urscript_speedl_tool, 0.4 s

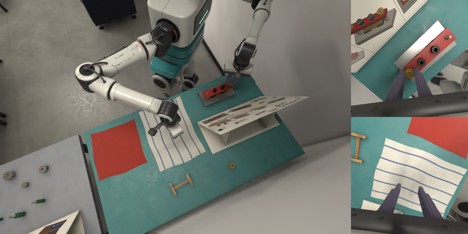R -38 791 222, 0 100 0, -56 0 83, 51. L 290 834 513, 0 100 0, -98 0 20, 27. Base. Camera 1758, -2 94 35, 100 2 0

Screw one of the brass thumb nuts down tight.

speedl(in_tool([0.000, 0.000, 0.000, 0.00, 0.00, 0.00]), a=5) # right
rq_move(154) # right
speedl(in_tool([0.000, 0.002, 0.000, 0.00, 0.00, 0.00]), a=5) # left
rq_move(171) # left
set_base([0.000, 0.000, 0.000])
